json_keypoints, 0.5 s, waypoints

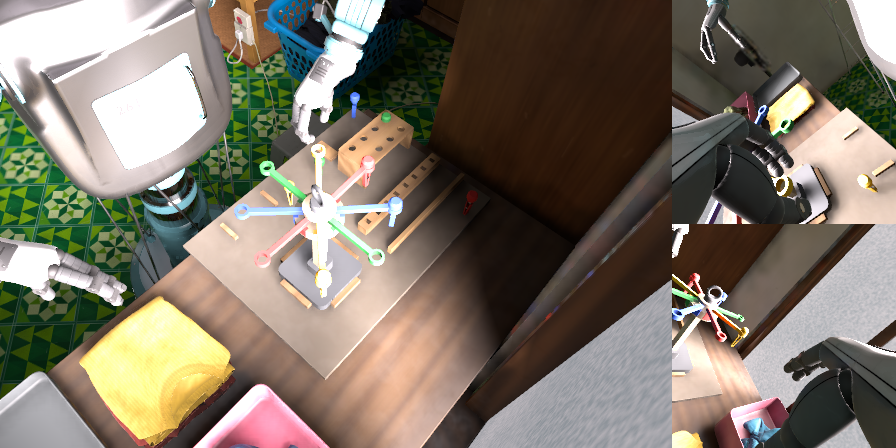R 447 -282 353, 26 22 -94, 72 61 34, 96, tips 15 -12 123, 21 106 124, 4 106 125. L 384 188 279, 1 0 -100, -17 99 0, 37, tips 15 -21 125, 21 -73 126, 4 -73 126. Base. Camera 878 -238 991, -37 37 -85, 68 73 2
{"right": {"points": [415.9, -308.6, 466.3, 405.7, -317.6, 333.7, 489.0, -247.2, 373.3], "thumb": [15.0, -12.0, 123.1], "index": [21.2, 105.6, 124.2], "middle": [4.1, 106.3, 125.3]}, "left": {"points": [382.6, 188.7, 399.3, 379.2, 216.4, 279.2, 388.9, 160.4, 279.4], "thumb": [15.3, -21.0, 124.6], "index": [21.0, -72.8, 125.5], "middle": [3.8, -72.8, 125.5]}, "base": [0.0, 0.0, 0.000]}

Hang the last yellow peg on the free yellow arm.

{"right": {"points": [416.0, -308.5, 465.9, 405.7, -317.6, 333.4, 489.1, -247.3, 372.8], "middle": [4.0, 106.3, 125.3]}, "left": {"points": [340.6, 150.5, 277.1, 338.1, 178.2, 157.0, 342.9, 121.8, 157.2], "thumb": [15.4, -21.6, 124.6], "index": [21.0, -72.7, 125.5], "middle": [4.2, -72.7, 125.5]}}
